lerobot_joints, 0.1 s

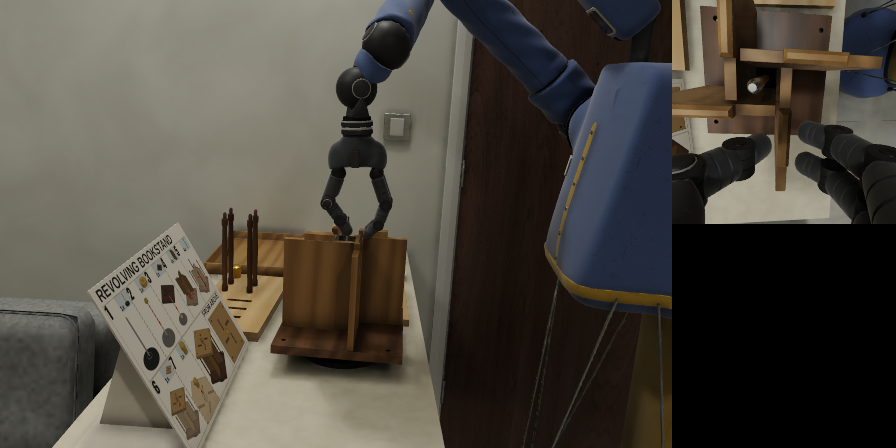R joints 133 -5 -119 104 -47 38 20, 592 230 290, -6 -1 -100, -100 -4 6, 22, tips 0 -23 176, 15 21 178, -15 21 178. Torso joints 654. Base. Camera 460 1403 581, 14 -96 -24, -99 -16 4
{"j1.pos": 133.4, "j2.pos": -5.2, "j3.pos": -118.5, "j4.pos": 104.1, "j5.pos": -46.6, "j6.pos": 37.6, "j7.pos": 19.8, "grip.pos": 14, "thumb_x.pos": 0.0, "thumb_y.pos": -22.8, "thumb_z.pos": 176.3, "index_x.pos": 15.2, "index_y.pos": 21.3, "index_z.pos": 178.3, "middle_x.pos": -15.2, "middle_y.pos": 21.2, "middle_z.pos": 178.0, "t1.pos": 653.9, "forward.pos": 0.0, "left.pos": 0.0, "turn_left.pos": 0.0}

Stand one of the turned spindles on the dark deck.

{"j1.pos": 136.6, "j2.pos": -3.9, "j3.pos": -117.6, "j4.pos": 102.7, "j5.pos": -48.1, "j6.pos": 42.1, "j7.pos": 18.6, "grip.pos": 14, "thumb_x.pos": 0.0, "thumb_y.pos": -22.5, "thumb_z.pos": 176.3, "index_x.pos": 15.2, "index_y.pos": 21.9, "index_z.pos": 178.2, "middle_x.pos": -15.2, "middle_y.pos": 21.8, "middle_z.pos": 178.0, "t1.pos": 653.3, "forward.pos": 0.0, "left.pos": 0.0, "turn_left.pos": 0.0}
